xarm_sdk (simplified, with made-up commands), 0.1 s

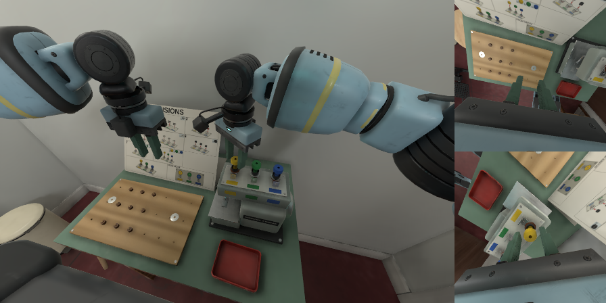R 498 65 214, 0 0 -100, 63 78 0, 38. L 440 275 248, -1 0 -100, 1 -100 0, 31. Base. Head 13 41. Camera 204 19 505, 73 17 -66, 23 -97 0
right.set_servo_cartesian([498.2, 65.0, 214.3, 179.9, 0.2, 141.2])
right.set_gripper_position(291)
left.set_servo_cartesian([439.6, 274.9, 247.9, 179.9, 0.5, 0.4])
left.set_gripper_position(237)
base.move(0.0, 0.0, 0.0)
head.move(13.2, 41.4)

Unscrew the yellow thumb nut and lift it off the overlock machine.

right.set_servo_cartesian([498.3, 65.0, 214.5, 180.3, -0.1, 141.2])
right.set_gripper_position(144)
base.move(0.0, 0.2, 0.0)
head.move(13.1, 41.4)
